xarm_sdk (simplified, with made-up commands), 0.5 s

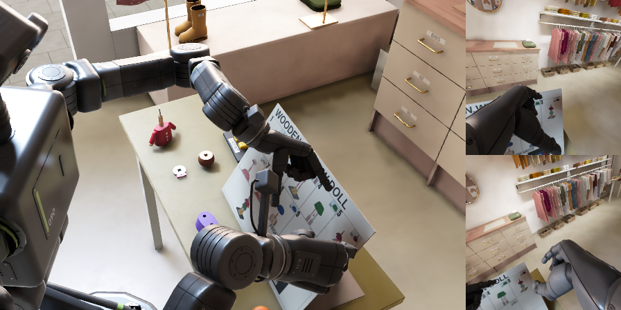R 571 -131 375, 28 71 -65, 93 -37 0, 24, tips 15 20 124, 15 74 125, 6 43 74, -10 40 66, -21 39 60. L 555 32 305, 25 -62 -75, -93 -37 -1, 70, tips 15 12 123, 16 -103 125, 6 -43 75, -10 -40 66, -22 -39 59. Base. Camera 424 -565 982, -1 72 -70, 100 2 1
right.set_servo_cartesian([570.7, -130.9, 375.4, 180.0, -49.5, 68.1])
right.set_gripper_position(216)
right.move_thumb(15.1, 19.5, 124.2)
right.move_index(15.1, 74.4, 125.4)
right.move_middle(6.4, 43.5, 73.8)
right.move_ring(-9.6, 40.2, 65.8)
right.move_little(-21.0, 39.5, 59.8)
left.set_servo_cartesian([555.2, 32.3, 304.9, -179.5, -41.7, -68.4])
left.set_gripper_position(621)
left.move_thumb(15.0, 11.8, 123.1)
left.move_index(16.0, -103.2, 124.6)
left.move_middle(6.3, -43.5, 74.5)
left.move_ring(-9.8, -40.4, 65.6)
left.move_little(-21.5, -38.8, 59.5)
base.move(0.0, 0.0, 0.0)

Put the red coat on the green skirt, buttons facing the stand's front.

right.set_servo_cartesian([570.7, -131.0, 375.4, 180.0, -49.5, 68.1])
right.set_gripper_position(217)
right.move_thumb(15.2, 19.5, 124.2)
right.move_index(15.1, 74.3, 125.3)
right.move_middle(6.4, 43.6, 73.9)
right.move_little(-20.8, 39.5, 59.9)
left.set_servo_cartesian([511.6, 91.6, 281.5, -179.5, -40.7, -73.6])
left.set_gripper_position(360)
left.move_thumb(15.2, -8.3, 124.4)
left.move_index(15.1, -84.7, 125.6)
left.move_middle(6.1, -43.5, 74.7)
left.move_ring(-9.9, -40.4, 65.4)
left.move_little(-21.2, -38.8, 59.6)
